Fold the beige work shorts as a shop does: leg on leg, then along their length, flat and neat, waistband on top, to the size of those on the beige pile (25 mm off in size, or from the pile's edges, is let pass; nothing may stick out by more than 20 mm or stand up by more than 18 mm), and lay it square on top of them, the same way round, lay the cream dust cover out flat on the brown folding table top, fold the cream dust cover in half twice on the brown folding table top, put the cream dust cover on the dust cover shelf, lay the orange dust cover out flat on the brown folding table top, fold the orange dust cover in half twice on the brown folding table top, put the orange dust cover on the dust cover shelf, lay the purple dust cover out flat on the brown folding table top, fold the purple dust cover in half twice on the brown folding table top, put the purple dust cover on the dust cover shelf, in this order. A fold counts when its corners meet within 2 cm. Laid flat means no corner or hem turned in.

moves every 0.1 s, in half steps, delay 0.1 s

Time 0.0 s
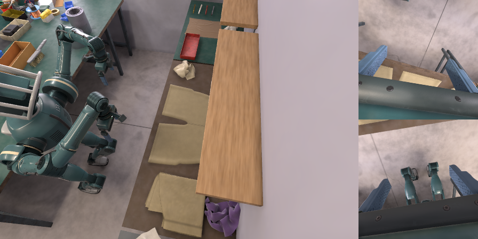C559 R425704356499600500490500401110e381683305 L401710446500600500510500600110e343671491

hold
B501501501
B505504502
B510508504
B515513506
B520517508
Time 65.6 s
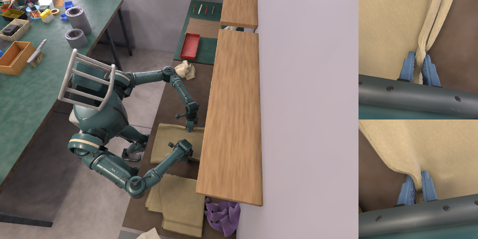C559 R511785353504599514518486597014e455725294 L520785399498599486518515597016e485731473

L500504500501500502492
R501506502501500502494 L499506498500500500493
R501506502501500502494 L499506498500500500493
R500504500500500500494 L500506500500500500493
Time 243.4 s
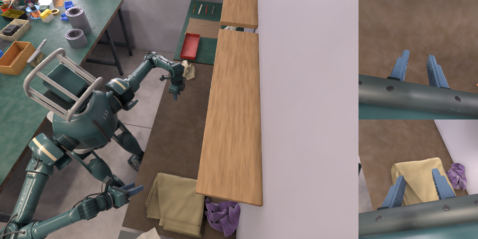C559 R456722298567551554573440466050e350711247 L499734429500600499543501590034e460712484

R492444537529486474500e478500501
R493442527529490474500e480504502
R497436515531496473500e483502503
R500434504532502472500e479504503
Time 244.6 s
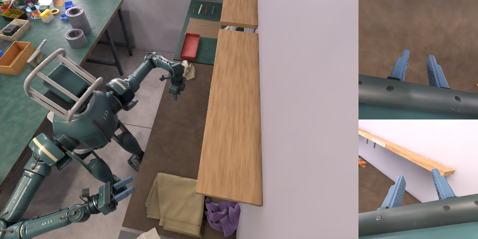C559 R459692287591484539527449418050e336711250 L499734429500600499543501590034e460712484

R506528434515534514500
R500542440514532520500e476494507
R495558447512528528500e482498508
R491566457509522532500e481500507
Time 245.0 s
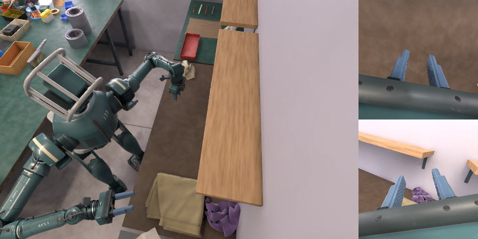C559 R459700274599495516512461409050e332711251 L499734429500600499543501590034e460712484

R484578465508518537500e479502508
R477578476506512538500e479498508
R472578491506506538500e483494507
R469576502508502537500e481496507
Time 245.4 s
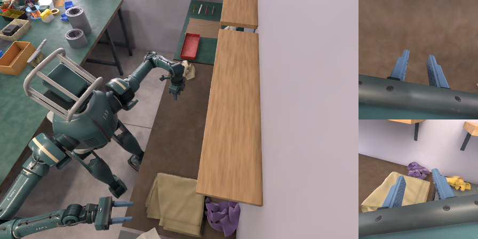C559 R455717268597523506514469406050e327710253 L499734429500600499543501590034e460712484

R466570513508496537500e482498506
R461566520507492535500
R460560527507488533500
R460552530510486529500
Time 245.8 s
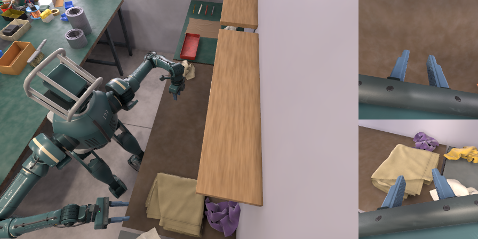C559 R446732272588547513525478406050e324710254 L499734429500600499543501590034e460712484

R460542535509484527500
R461536536509484523500
R464528534508484518500
R467522531509484516500
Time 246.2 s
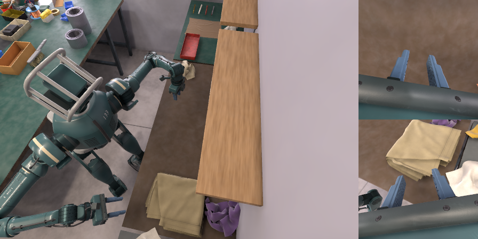C559 R438740280576560526539490409050e321709255 L499734429500600499543501590034e460712484

R470516529508486514500
R476512526506488510500
R480508521505490509500
R486506515506492506500
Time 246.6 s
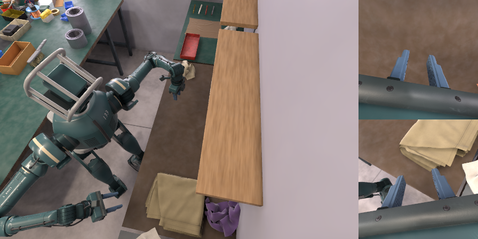C559 R432742285568564536548498412050e320709256 L499734429500600499543501590034e460712484

R490504510504494502500
hold
hold
hold
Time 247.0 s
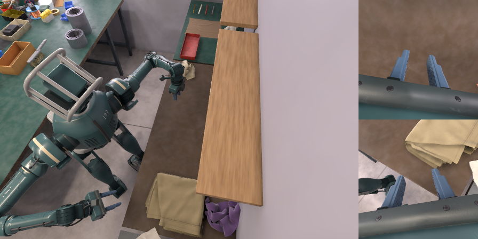C559 R431743287566564539551500414050e320709256 L499734429500600499543501590034e460712484

hold
B499503504
B499508509
B498513514
B497517518
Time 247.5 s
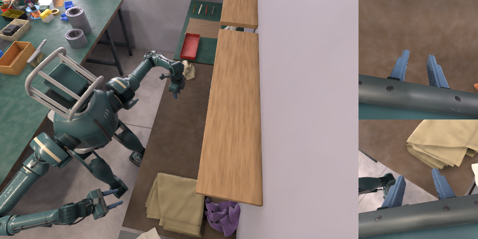C559 R434743290565564540553500415050e324709257 L499734434500600500540500591034e459712489

B496521522
R499500503 B495524526
B494528530
B493531534
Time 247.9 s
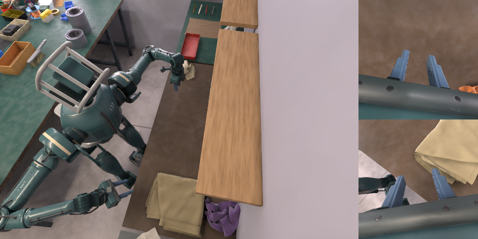C559 R446743304562564545559500419050e338709263 L499734453500600500533501594034e455712504

B493533536
B493534538
B492536540
B492537540
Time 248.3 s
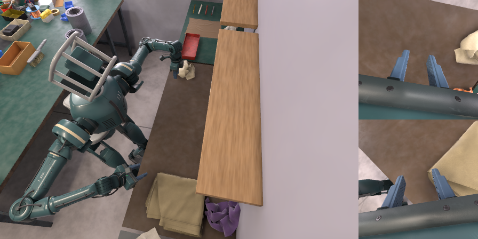C559 R460743326556564552568500427050e358709272 L496734479500600499522501598034e446712525

B492538541
B492537540
B492536540
B493534538
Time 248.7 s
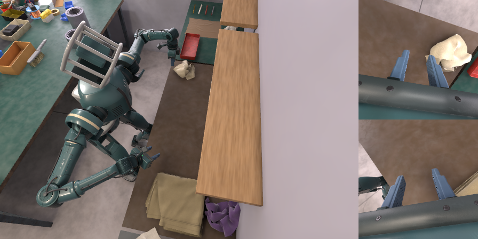C559 R474743354548564559577500437050e379709285 L489734511500600499508501600034e434712547

B493532536
B494530533
B494527530
B495524526
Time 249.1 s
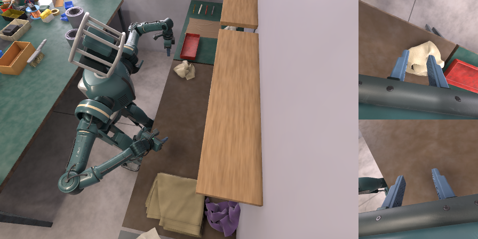C559 R481743373543564563583500444050e394709297 L482734531500600499500501600034e422712564

B496520522
B497516518
B498512513
B499508508
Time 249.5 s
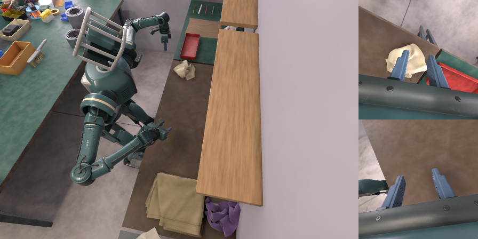C559 R484743385539564566586500448050e402709305 L476734543500600499494501600034e415712572

hold
hold
hold
hold
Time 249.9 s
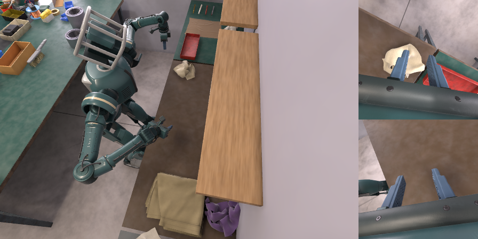C559 R485743386539564566586500449050e403709306 L476734543500600499493501600034e415712573

hold
hold
hold
L511508491500502500506
L522518483502506499500e519482501
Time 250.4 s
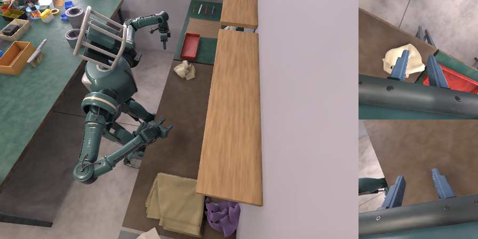C559 R485743386539564566586500449050e403709306 L476734543500600499494501600036e416711573

L535526473503510501500e532476503
L544532465504514500500
L550536462503514498500
L551538461503514498500
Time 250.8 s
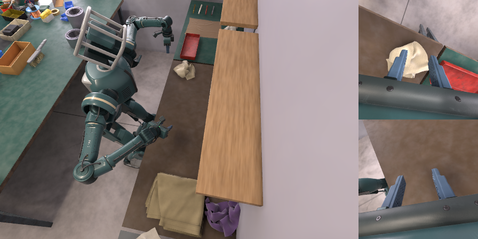C559 R485743386539564566586500449050e403709306 L485740537500600502502498600040e425707574

L550538462503514498500
L550536462503514498500
L548536463503514498500
L547536461502514499500
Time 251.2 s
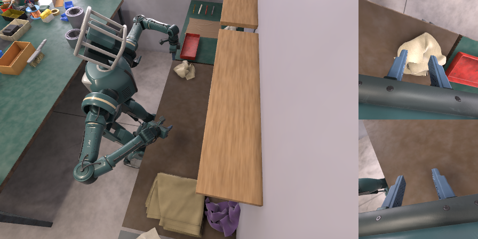C559 R485743386539564566586500449050e403709306 L496748529501600505512495599040e438705572

L550536462502514499500
L551534461504514500500
L550536462504514500500e561496474
L550534462503514498500e554496473
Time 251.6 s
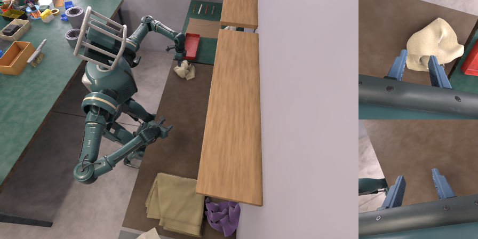C559 R485743386539564566586500449050e403709306 L507756521501600507523493597040e452705567

L543532466503512498500e549498474
L537528472503510498500
L529520479502508499500
L519514485500506500500
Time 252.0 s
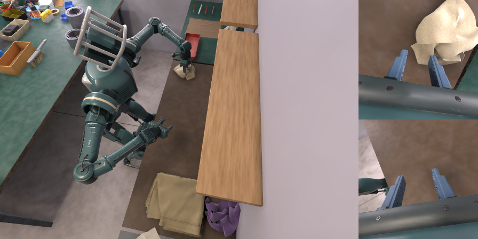C559 R485743386539564566586500449050e403709306 L516763514503599510531490595040e462705562

L511506491
L502502496
hold
hold
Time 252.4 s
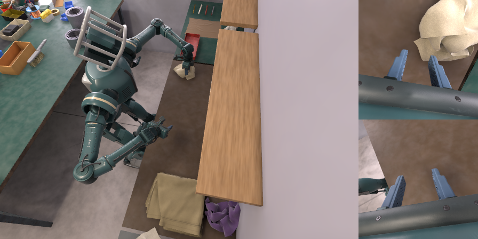C559 R485743386539564566586500449050e403709306 L518764512503600509533490594040e464705561

hold
hold
L503510505500504500496
L505522509496508500500
L507536512492514502500
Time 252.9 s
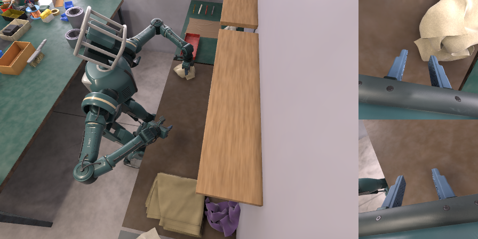C559 R485743386539564566586500449050e403709306 L518766513503600509535491593040e463706561

L509544511490518503506
L507550508492516502500
L505552504495512503500
L501548502
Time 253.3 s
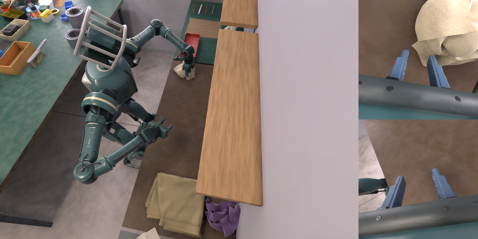C559 R485743386539564566586500449050e403709306 L519776515501600502546497589036e462708562

L501540502
L500530500499500498500
L500520500
L500510500
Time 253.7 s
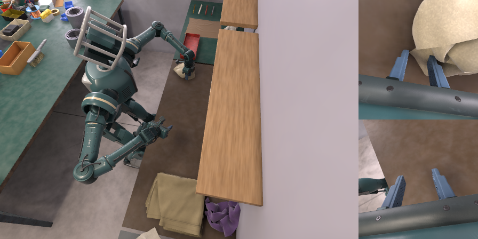C559 R485743386539564566586500449050e403709306 L519784515501600501547498588036e463710561

hold
hold
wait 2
L500502500
L500504500
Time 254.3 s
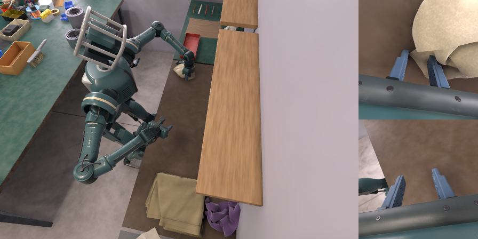C559 R485743386539564566586500449050e403709306 L520785515502600501547498588036e463711561

L500506500
L500506500
L500506500
L500506500
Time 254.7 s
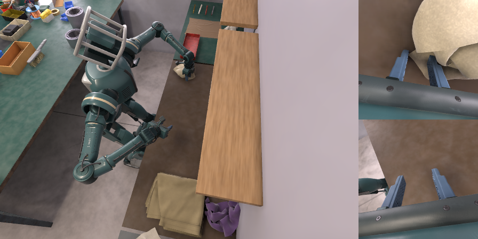C559 R485743386539564566586500449050e403709306 L520786515502600501547498588036e463711561

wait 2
L500506500500500500497
hold
L499506503501500502497
hold
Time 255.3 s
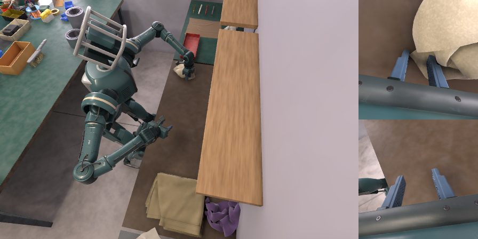C559 R485743386539564566586500449050e403709306 L520786515502600501547498588031e463711561

L501506502500500500497
hold
L499504503502500499497
hold
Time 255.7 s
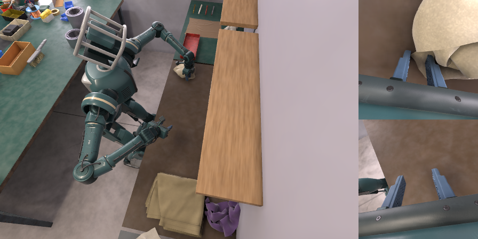C559 R485743386539564566586500449050e403709306 L520786515501600501547499588027e463711561

L499506503500500500497
hold
L499506503501500502497
hold
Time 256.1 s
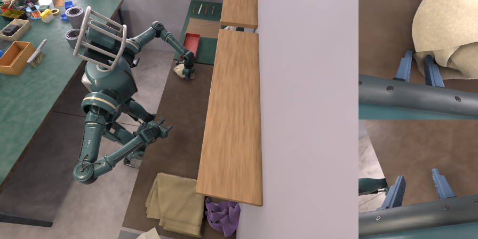C559 R485743386539564566586500449050e403709306 L520786515502600501547499588022e463711561

L499506503502500499497
hold
L499506503500498500497
hold
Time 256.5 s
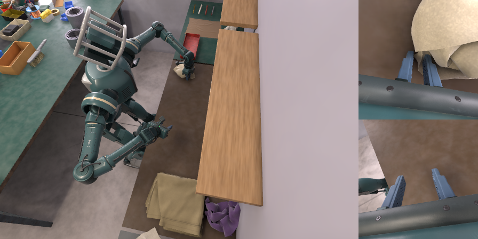C559 R485743386539564566586500449050e403709306 L520786515502600501548498588017e463711561

L500506504501500502497
hold
L499506503500500500497
hold
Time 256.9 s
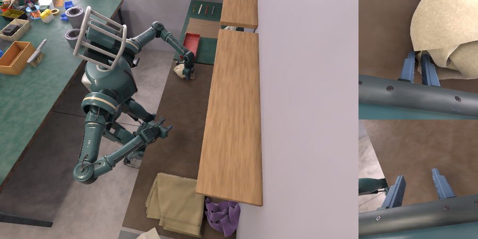C559 R485743386539564566586500449050e403709306 L520786515501600501547499588012e463711561

L499506503503500501497
hold
L498506501500500500497
hold
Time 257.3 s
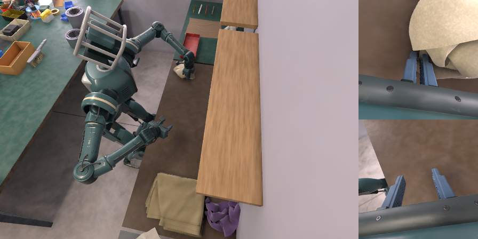C559 R485743386539564566586500449050e403709306 L520786515501600502547498588005e463711561

hold
hold
L498506501501500502497
hold
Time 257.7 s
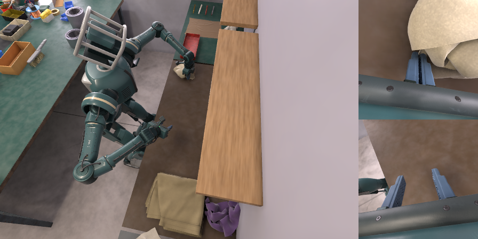C559 R485743386539564566586500449050e403709306 L520786515502600502547498588002e463711561

hold
L498506501500500500506
hold
L499506503
